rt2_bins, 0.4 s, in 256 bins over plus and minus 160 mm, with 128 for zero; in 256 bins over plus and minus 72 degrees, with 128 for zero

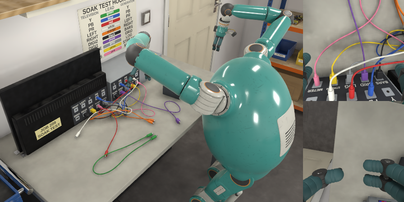R 345 -401 1051, 10 2 -99, -25 97 -1, 26, tips 0 -22 130, 12 21 131, -12 21 130. L 544 72 974, 4 14 -99, 6 99 14, 126, tips 0 75 145, 12 -74 146, -12 -74 147. Base. Camera -356 1071 1785, 52 -64 -57, -77 -63 1

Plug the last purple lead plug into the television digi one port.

0 128 128 128 128 128 128 202 128 128 128 128 128 128 128 128 128 128 128 128 128 128 128 1 128 128 128 128 128 128 128 128 128 114 177 128
